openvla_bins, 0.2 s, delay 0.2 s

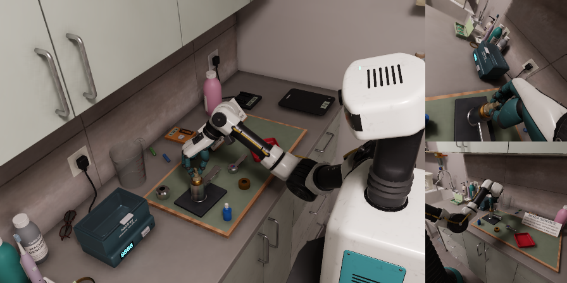R -56 99 1374, 0 82 57, -97 14 -21, 6, tips 15 34 123, 21 59 126, 4 50 123, -10 40 60, -21 39 54. Base. Camera 1022, -7 -81 -59

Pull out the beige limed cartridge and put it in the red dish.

128 122 123 128 128 128 0 128 128 128 128 128 128 128 129 129 128 129 127 128 129 127 128 128 128
